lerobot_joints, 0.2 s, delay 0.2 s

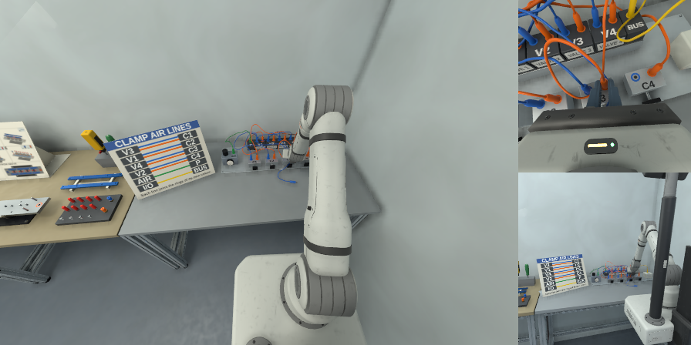R joints 5 47 108 7 -20 -4, 719 -68 61, 69 -11 -72, -15 -99 0, 12. Torso joints 527. Base. Camera 2 147 755, 65 -3 -76, -4 -100 0
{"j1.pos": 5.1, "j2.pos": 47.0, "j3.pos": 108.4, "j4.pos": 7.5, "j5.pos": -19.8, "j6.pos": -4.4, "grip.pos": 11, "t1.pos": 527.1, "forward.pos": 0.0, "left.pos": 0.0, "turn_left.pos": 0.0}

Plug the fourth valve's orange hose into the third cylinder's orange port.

{"j1.pos": 5.1, "j2.pos": 47.2, "j3.pos": 108.7, "j4.pos": 7.1, "j5.pos": -20.6, "j6.pos": -4.0, "grip.pos": 20, "t1.pos": 527.7, "forward.pos": 0.0, "left.pos": 0.0, "turn_left.pos": 0.0}
